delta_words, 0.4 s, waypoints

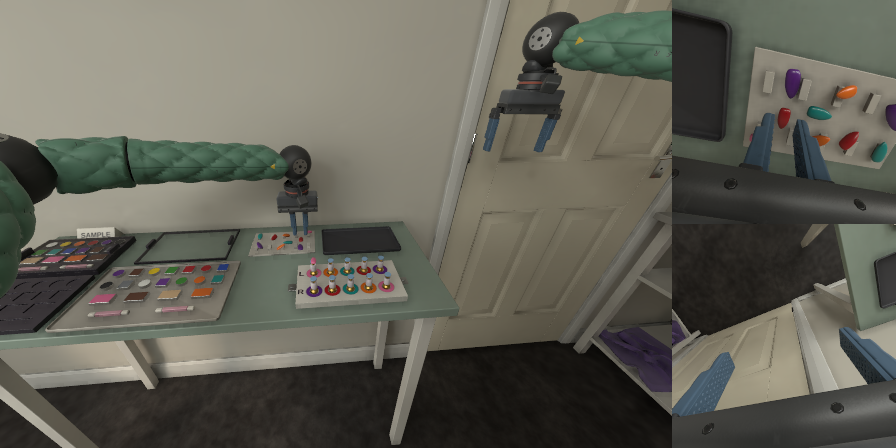R 430 137 621, 0 100 0, -100 0 7, 110. L -109 393 652, 0 100 0, -100 0 -7, 21. Camera 434, 0 49 87, 100 0 0

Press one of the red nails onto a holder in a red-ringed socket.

R away 1 tipaway 0 L down 22 tipaway 0
